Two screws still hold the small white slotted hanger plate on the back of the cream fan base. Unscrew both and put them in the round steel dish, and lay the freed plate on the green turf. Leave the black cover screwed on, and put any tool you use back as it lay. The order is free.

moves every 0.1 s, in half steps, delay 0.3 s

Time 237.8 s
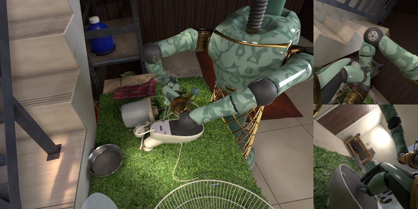C545 R518661379507586449542452423006t513532603i518550605m504550605e489586401 L510614395536513592592508463000t530443588i515469553m504469551e563590345

L479504506514450497500
L484506504512458498500
L482506505512460498500
Rt500475503 L482506505512460498500
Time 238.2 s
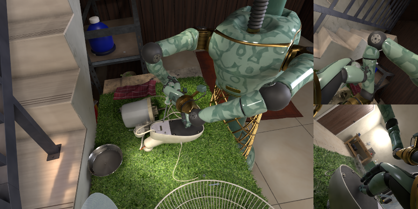C545 R519661379506586449542452423006t512531603i518550605m504550605e489586401 L506613397508508599599511492000t530443588i515469552m505469550e570589337

L482506503512460498500
L488502507512470498500e529590502
L492504501512476498500e501510502
L491506499508476499500e485470501
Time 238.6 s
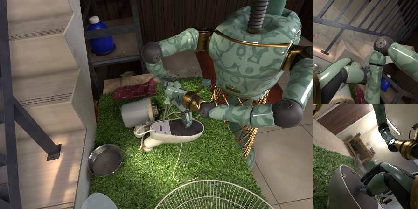C545 R519661379506586449542452423006t512531604i518550605m504550605e489586401 L502613397477502597597511522000t530443588i515469552m505469550e578605332

L489508500506476498500
L491508499508478499500
R496514500 L490506495510478498500
Rt501475502 L490506497510478498500
